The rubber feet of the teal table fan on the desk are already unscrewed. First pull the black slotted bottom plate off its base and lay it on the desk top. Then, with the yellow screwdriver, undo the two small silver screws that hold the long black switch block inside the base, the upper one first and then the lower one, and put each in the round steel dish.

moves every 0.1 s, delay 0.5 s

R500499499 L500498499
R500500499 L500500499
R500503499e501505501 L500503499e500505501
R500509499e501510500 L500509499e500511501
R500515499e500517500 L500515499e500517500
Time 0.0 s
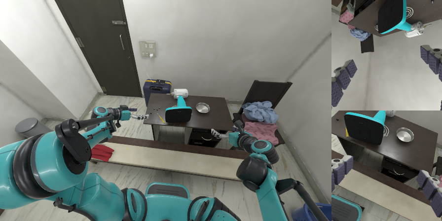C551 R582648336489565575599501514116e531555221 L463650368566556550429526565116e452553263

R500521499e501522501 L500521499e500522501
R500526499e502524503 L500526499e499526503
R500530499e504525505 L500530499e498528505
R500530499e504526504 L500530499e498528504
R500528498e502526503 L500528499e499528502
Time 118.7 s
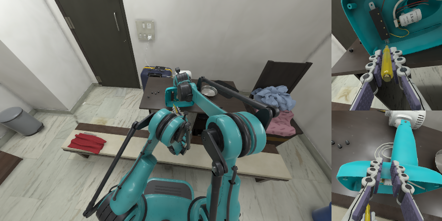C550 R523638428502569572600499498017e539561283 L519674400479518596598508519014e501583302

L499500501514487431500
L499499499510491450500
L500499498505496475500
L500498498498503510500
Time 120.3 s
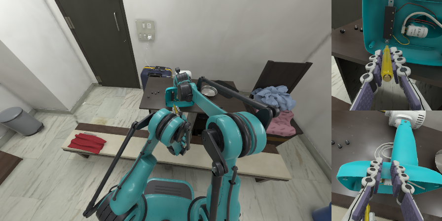C550 R523638428502569572600499498017e539561283 L519674400480519596595481523014e501583301

L500499499486514570500
L500499499486514570500
L500499500486513567500
L500500501490509549500
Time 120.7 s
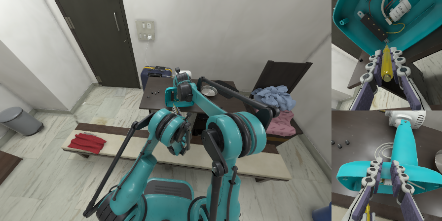C550 R523638428502569572600499498017e539561283 L519674400480519596581559505014e501583301

L500499502495505523500
L499499502503498488500
L499498501509492459500
L499498501513488441500
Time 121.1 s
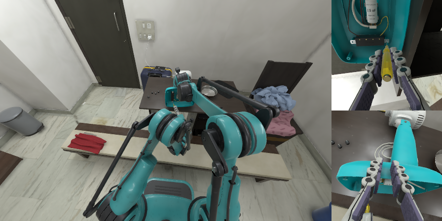C550 R523638428502569572600499498017e539561283 L519674399480519596504598481014e501583301

L499498501514487432500
L499498501515486429500
L498498501515486428500
L498498501515486428500
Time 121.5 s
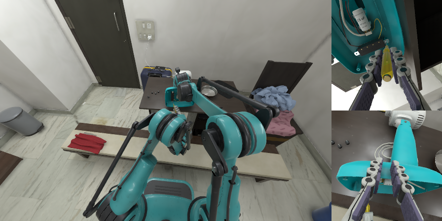C550 R523638428502569572600499498017e539561283 L519674400480519596493597479014e501583301

L498498501514486428500
L498499501514486428500
L498499501514486428500
L498499501515486428500
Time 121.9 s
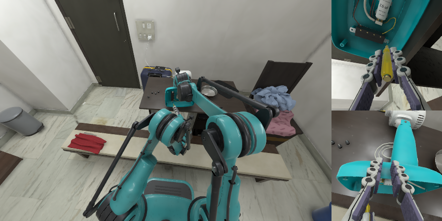C550 R523638428502569572600499498017e539561283 L519674400480519596563578498014e501583302

L499499501515486428500
L499500501515486428500
L499500501515486428500
L499500501515486428500
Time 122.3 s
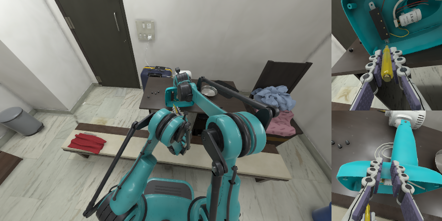C550 R523638428502569572600499498017e539561283 L519674400480519596598508519014e501583301

L499500501514487431500
L499500501510491450500
hold
L499499502502498488500
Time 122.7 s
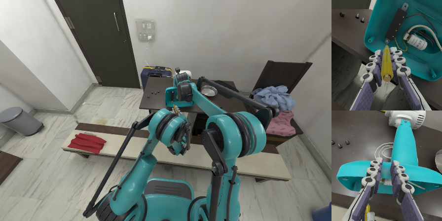C550 R523638428502569572600499498017e539561283 L518674400479519596568432528014e501583302

hold
hold
hold
hold
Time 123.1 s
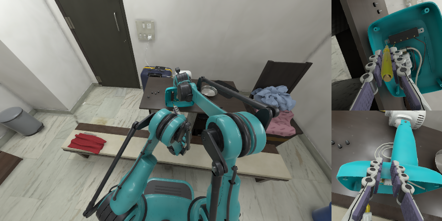C550 R523638428502569572600499498017e539561283 L518674400479519596507402520014e501583302

L500499500
L500499498500501503500
L500499498496505521500
L500498498491509543500
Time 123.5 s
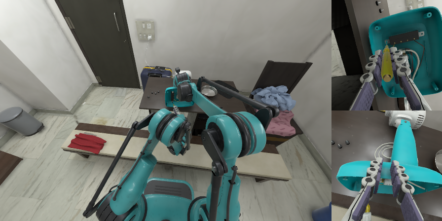C550 R523638429502569572600499498017e539561283 L518674400479519596501402519014e501583302

L500498499488512559500
L500498499486513567500
L500498499486514569500
L500498499486514570500
L500498499486514570500
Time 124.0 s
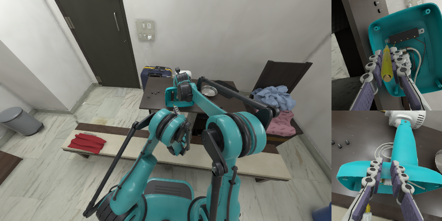C550 R523638428502569572600499498017e539561283 L518674399480519596513403522014e501583302

L500498500486514570500
L500498500486514570500
L500498500486514570500
L500498499486514571500
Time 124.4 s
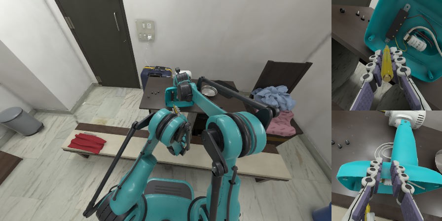C550 R523638428502569572600499498017e539561283 L519674399480519596578443527014e501583301

L500499499486514571500
L500499499486514571500
L500499499486514570500
L500499499486514570500
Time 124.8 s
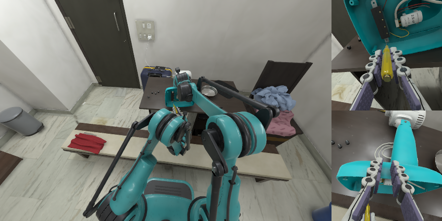C550 R523638428502569572600499498017e539561283 L519674399480519596596521516014e501583301

L500499500487513566500
L500499501491509548500
L500499502496504523500
L499498502503498488500
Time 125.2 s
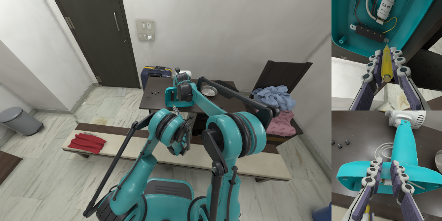C550 R523638428502569572600499498017e539561283 L519674399480519596542590491014e501583301

L499498501508492460500
L499498501512489441500
L499498501514487433500
L499498501515486429500
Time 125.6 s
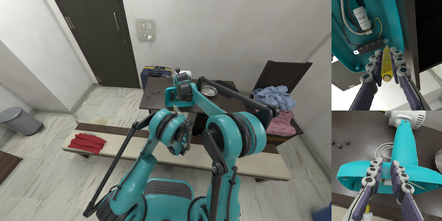C550 R523638428502569572600499498017e539561283 L519674400480519596486597478014e501583301

L499498501515486428500
L499499501515486428500
L499499501515486428500
L499499501514486428500
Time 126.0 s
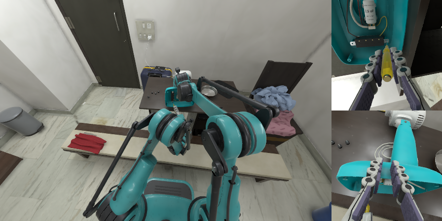C550 R523638428502569572600499498017e539561283 L519674400480519596537592490014e501583301

L499499501514486428500
L499499501514486428500
L499499501514486428500
L499500501514486428500
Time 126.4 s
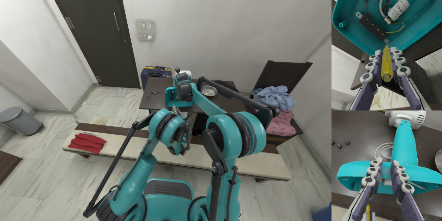C550 R523638428502569572600499498017e539561283 L519674400480519596588546510014e501583302

L499500501515486428500
L499500501515486428500
L499500501514487432500
L499499500510491451500
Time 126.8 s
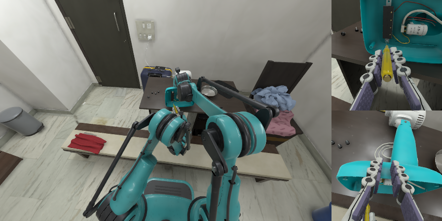C550 R523638428502569572600499498017e539561283 L519674400479519596586457527014e501583302

L499499498505496476500
L500498498497502510500
L500498498492508539500
L500498498488512558500
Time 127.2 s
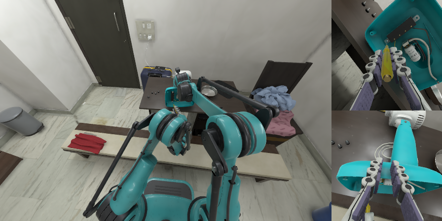C550 R523638429502569572600499498017e539561283 L519674400479518596525406523014e501583302

L500498499487513567500
L499498499486513569500
L500498500486514570500
L500498500485514570500
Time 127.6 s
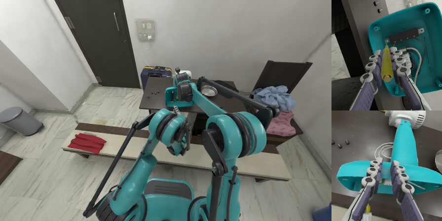C550 R523638428502569572600499498017e539561283 L519674399480519596514403522014e501583301

L500498500486514571500
L500498499486514571500
L500498499486514571500
L500498499486514570500
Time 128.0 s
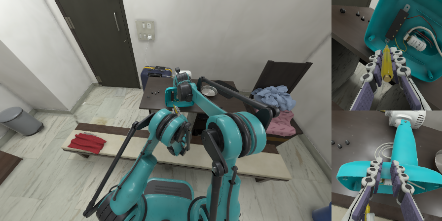C550 R523638428502569572600499498017e539561283 L519674399480519596583452527014e501583301

L500499499486514570500
L500499499486514570500
L500499500486514571500
L500499500486514571500
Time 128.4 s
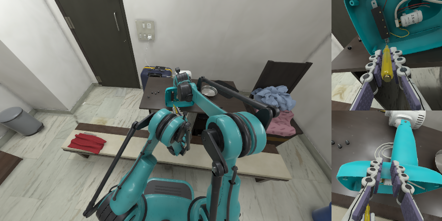C550 R523638428502569572600499498017e539561283 L519674399480519596594532513014e501583301

L500499500487513567500
L500499501491509548500
L500499502496504523500
L499498502502498488500
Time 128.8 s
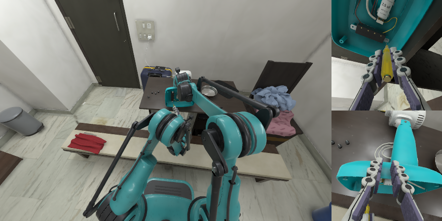C550 R523638428502569572600499498017e539561283 L519674399480519596542590491014e501583301

L499498501508492459500
L499498501512488440500
L499498501514486432500
L499499501515486430500
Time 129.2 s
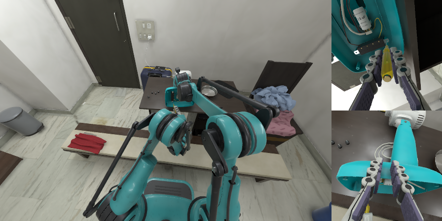C550 R523638428502569572600499498017e539561283 L519674399480519596483596478014e502583301

L499499501515486429500
L499499501515486428500
L499499501514486428500
L499499501514486428500
